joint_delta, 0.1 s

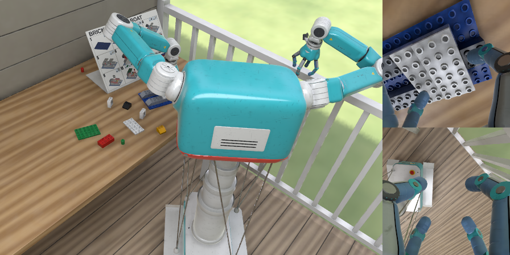R joints 56 85 -22 133 -75 104 14, 333 -328 272, 12 1 -99, -64 -77 -9, 62, tips 0 -38 123, 38 0 123, 0 37 123, -38 0 123. L joints 91 61 -104 110 -89 60 26, 427 248 54, -1 -1 -100, 78 -63 0, 66, tips 0 39 120, 96 0 108, 0 -40 121, -96 0 109. Torso joints 392. Base. Camera -1004 267 1134, 73 -8 -68, -1 -99 10

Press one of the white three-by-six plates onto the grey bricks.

R499500500500499499500499t500500500i500500500m500500500r500500500 L507498488504496489633502t500502501i500500500m500500500r500500500 B500500500
